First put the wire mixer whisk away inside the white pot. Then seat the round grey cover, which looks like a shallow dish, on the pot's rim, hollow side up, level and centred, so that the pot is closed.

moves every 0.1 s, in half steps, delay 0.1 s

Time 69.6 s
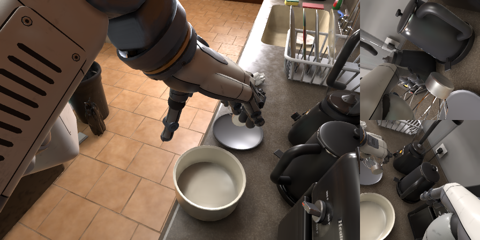C545 R508556309499600500592501538096t515488623i521606624m504606625r487607622l472604602e455538247 L541603372531593522415516550071t516497625i524412625m506409625r490459557l479460552e459557422

L452500419500538500500
L450504416500538500500e506500489
L449504414498538500500t499487500r500499499e507498484
L449506412498538500500e510500478
L452506415500536500500
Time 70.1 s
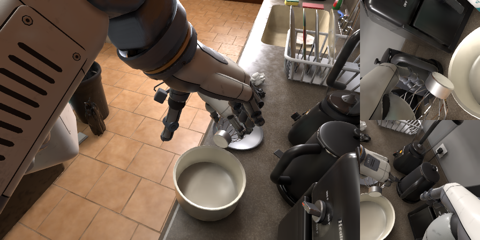C545 R508556309499600500592501538096t515488623i521606624m504606625r487607622l472604602e455538247 L529602350537592510437516576071t516497625i524412625m506408625r490458556l478459551e460556420

L452504415500536500500
L456502425498534500500
L465502441498526500500
L479502461500516500500
L490502481500508500500
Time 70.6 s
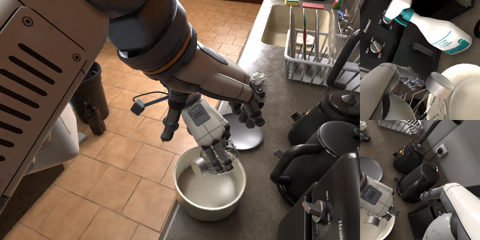C545 R508556309499600500592501538096t515488623i521606624m504606625r487607622l472604602e455538247 L517604329538592499463516592071t515497625i524412625m506408625r490457556l478459551e463558413

L497500494e502512498
Le500506500
hold
hold
L502514502
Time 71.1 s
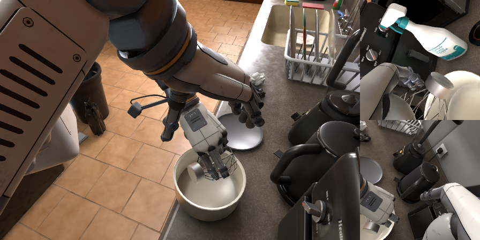C545 R508556309499600500592501538096t515488623i521606624m504606625r487607622l472604602e455538247 L516604327538592497467516593071t515497625i524412625m506408625r490457556l478459551e464559412

L505534505e498536502
L507554505e498560498
L507566505e494566499
L504572501e491568496
L502568502
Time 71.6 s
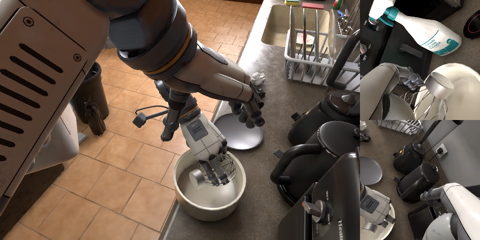C545 R508556309499600500592501538096t515488623i521606624m504606625r487607622l472604602e455538247 L517615328538593497467516593071t515497625i524412625m506408625r490457556l478459551e463569411

L500556500
L500546500e491538494
L500534500e491536494
L500524500e491528496
L500512500
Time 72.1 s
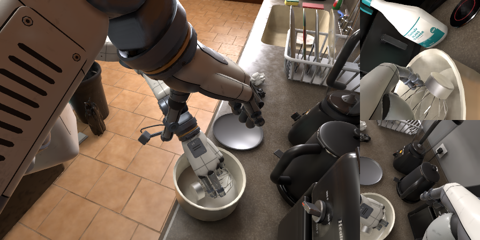C545 R508556309499600500592501538096t515488623i521606624m504606625r487607622l472604602e455538247 L518629328538593498467516593071t515497625i524412625m506408625r490457556l478459551e460581410

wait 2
Lt500494500i500502500m501505500
Lt501500500i501500500m500501500
Lt500502500i500498500m500498500
Lt500504500i500496500m500496500
Lt500510500i499487500m500490500r500501502l500501502
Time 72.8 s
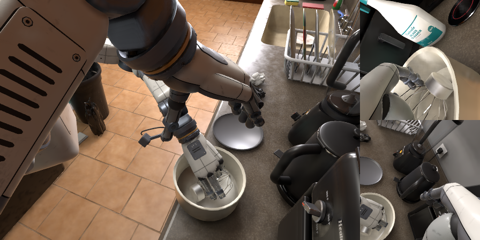C545 R508556309499600500592501538096t515488623i521606624m504606625r487607622l472604602e455538247 L518631328538592497467516593074t515499624i524411625m505407625r490457556l478459551e460583410

Lt500513499i500486500m500487500r500503503l501503503
Lm501491500r500501506l501502505
Lt500503499i500496499r500501504
Ll500500502
Li500497499r500500502l500500502
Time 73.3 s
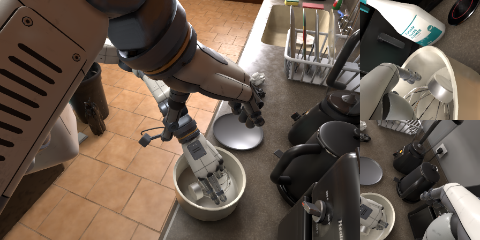C545 R508556309499600500592501538096t515488623i521606624m504606625r487607622l472604602e455538247 L518631328538592498467516593096t515512623i524397625m506394625r490460562l479461556e460583410

Lr500500502
L500498500r500500502
L500488500r500500502l500500502
L500472500r500500502
L500458500
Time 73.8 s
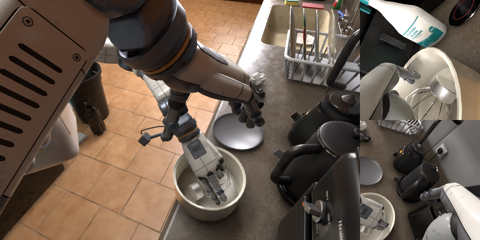C545 R508556309499600500592501538096t515488623i521606624m504606625r487607622l472604602e455538247 L518629328538592497467516593096t515512623i524394624m506394625r490460565l478461559e460583410

L500448500
L500436500
L500422500
L500426500e509450506
L500444500e509444504
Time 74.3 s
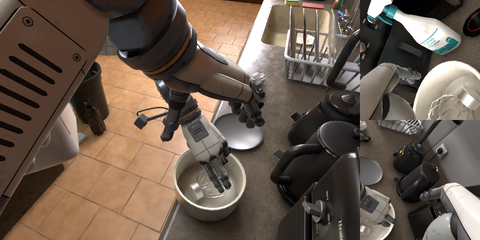C545 R508556309499600500592501538096t515488623i521606624m504606625r487607622l472604602e455538247 L518612328538592497467517593096t515512623i524394624m506394625r490460566l478461559e462575411

L500466500e506458501
hold
hold
hold
L503500518498494502500t500490501i500505501m500506500
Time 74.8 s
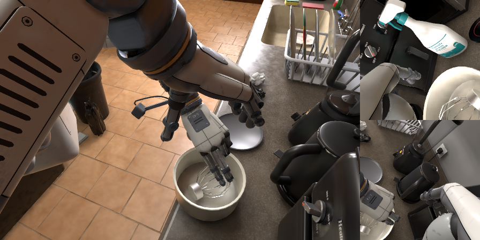C545 R508556309499600500592501538096t515488623i521606624m504606625r487607622l472604602e455538247 L518606328538592497467516593096t515512623i524394624m506394625r490460566l478461559e463566412

L505500540495488505500t500484501i500512501m500512500
L508504568491480506500t500485501i500513501m500512500
L510510588491476508500t500487500i500511500m500512500
L510516596492474510500t500486500i500511500m500512500
L511520594490472510500t500486500i500510500m500512500
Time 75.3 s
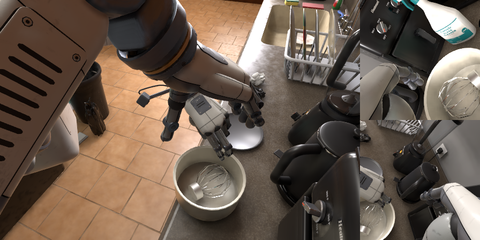C545 R508556309499600500592501538096t515488623i521606624m504606625r487607622l472604602e455538247 L519607344534594497452520585066t515492624i524411626m506410625r490460566l478461560e459569422

L510524586489470508500t500488500i500511500m500512500
L508526578489470508500t500490500i500511500m500512500e465516543
L508530578490470510500t500493500i500512500m500512500e465516539
L510536586490470510500t500499499i500502499m500502499e464516537
L511540590490472510500t500493499i500504499m500504499r500500498l501499498
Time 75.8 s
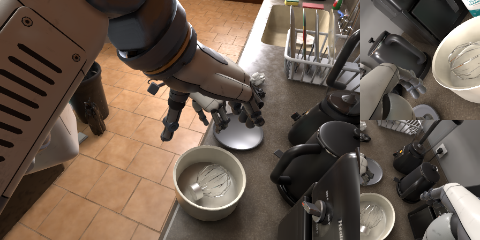C545 R508556309499600500592501538096t515488623i521606624m504606625r487607622l472604602e455538247 L521614367526596496428523566031t515476624i524429626m506429626r490460566l478461560e449574435

L511542592490470510500t500501500i500502500m500502500r500500501l501500500
L510540588489470508500t500496500i500505500m500504500r500500499l500500499
L509538582491474508500t500501500i500502500m500501500r500500501l500500501
L508528564493480505500t500497500m500501500
L506518542497486505500t500501500
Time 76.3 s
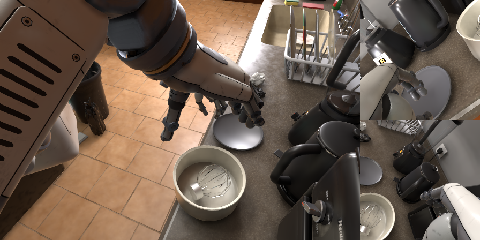C545 R508556309499600500592501538096t515488623i521606624m504606625r487607622l472604602e455538247 L524625390520598492412521543025t515473624i524432625m506432625r490460565l479461559e440579443

L502510522498492502500
hold
L500500500
hold
L502502500
L506514499500500502500
L512530498501500504500
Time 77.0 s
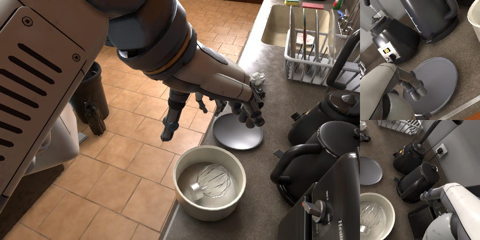C545 R508556309499600500592501538096t515488623i521606624m504606625r487607622l472604602e455538247 L524627394519598492410521539026t515474624i524432625m506432625r490460566l479461559e438580444

L516546499503500506500
L518554499503500508500
L512550500503500506500
L498540502
L477526510499500494500e478510514
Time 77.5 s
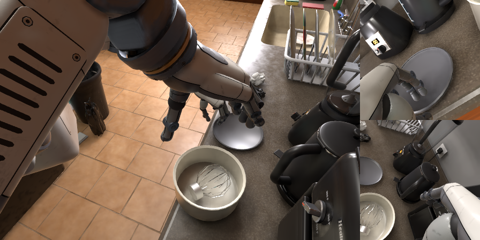C545 R508556309499600500592501538096t515488623i521606624m504606625r487607622l472604602e455538247 L528638394514599494409515539026t515474624i524432625m506432625r490460566l479461559e442584439

L462514517494500487500
L466508516490500481500
L477508508490500477500
L483508505489500476500
L485508507489500474500
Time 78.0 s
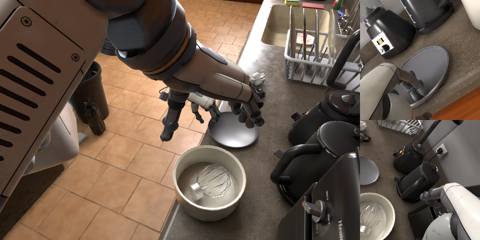C545 R508556309499600500592501538096t515488623i521606624m504606625r487607622l472604602e455538247 L522642396527596488412529538027t515474624i524431625m506432625r490460566l479461559e432589444

L485508507489500474500i500501500
L487508505487500474500
L491506504487500474500
L496504503489498476500
L502502502489498476500
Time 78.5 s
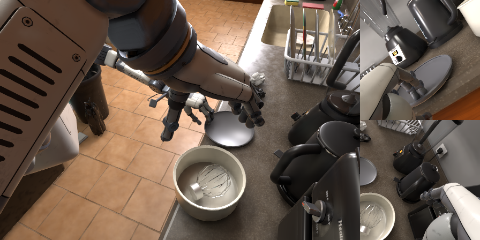C545 R508556309499600500592501538096t515488623i521606624m504606625r487607622l472604602e455538247 L519643397549584478423554534026t515474624i524432625m506432625r490460566l479461559e419599444

L506502497489500476500
L506500499492500481500
L504500499495500487500
L502500500497500492500
hold
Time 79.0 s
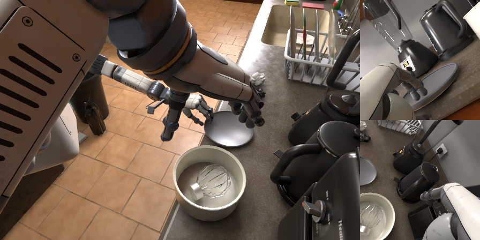C545 R508556309499600500592501538096t515488623i521606624m504606625r487607622l472604602e455538247 L521643397564572472434570529026t515474624i524432625m506432625r490460566l479461559e415606439

hold
Lt500496500i500504500m500505500
hold
Li500504500m500505500
Lt500497500i500505500m500505500
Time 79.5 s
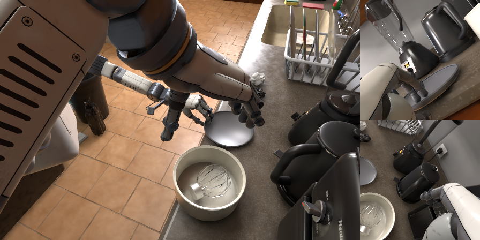C545 R508556309499600500592501538096t515488623i521606624m504606625r487607622l472604602e455538247 L521643397565571472435571528019t515470624i524436625m506437625r490460566l479461559e415607439

Lm500505500
Lt500497500i500505500m500505500
Lt500497500i500505500m500500499
Lt500497501i500505500m500499500
Lt500497500i500502500
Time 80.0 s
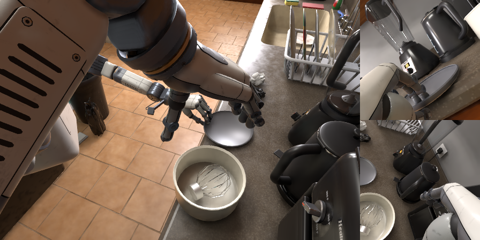C545 R508556309499600500592501538096t515488623i521606624m504606625r487607622l472604602e455538247 L521643397565571472435571528009t515466624i524442626m506441625r490460566l479461559e415607439

Lt500496500i500500499
Lt500495500
Lt500496500
Lt500498499i499502500m500502499
Lt500493497i499505499m500505498r500500498l500500498
Lr500500497
Lt501491497i499505498r500500497l501500497
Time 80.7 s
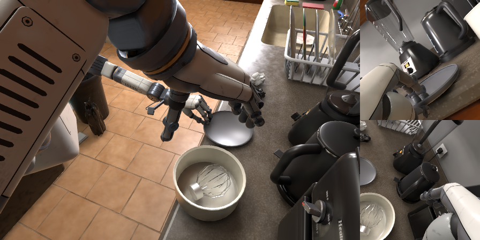C545 R508556309499600500592501538096t515488623i521606624m504606625r487607622l472604602e455538247 L521643397565571472435571528004t515462624i524443625m507442625r490460565l479461558e415607439

Lt501489496i499505498m499505498r500500497
Lt501487496i498506498m499506498r500500497l501499498
Lr500500497l500500498
Lt502487495r500500497l500500498
L500494500499500494500t502486495m500506497l500500498
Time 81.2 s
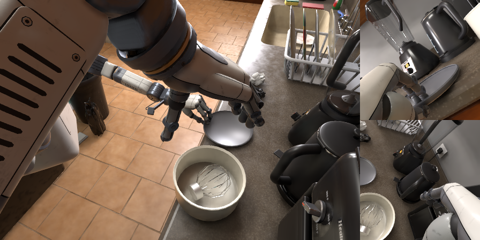C545 R508556309499600500592501538096t515488623i521606624m504606625r487607622l472604602e455538247 L521643397565571472435571528003t515462624i523444625m506442625r490460560l479460555e415607439

L500484500496500489500i499506498r500499497l500499498
L498476500493500485500i499507497l500499498
L498470500493500485500t502485494i499508497m499507497
L498458498494500487500i499509497r499499499l500499499
L499440496494500489500t502485494m499508496l500499499
